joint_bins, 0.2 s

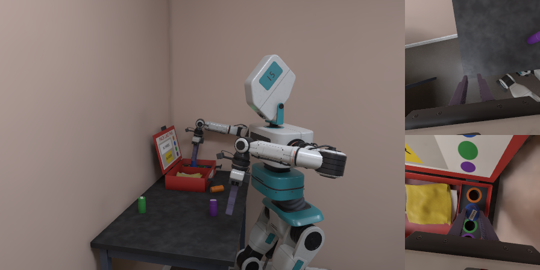R joints 117 109 -104 88 -101 92 9, 287 -685 109, 15 -9 -98, -50 -87 0, 37. L joints 117 68 -105 123 -85 85 23, 417 285 172, 20 -2 -98, -50 -86 -9, 29. Torso joints 324. Base. Camera 836 1263 669, -29 -94 -19, -95 30 0

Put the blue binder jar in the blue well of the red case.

127 128 127 128 128 127 128 53 128 128 128 128 128 128 128 57 128 128 128 128
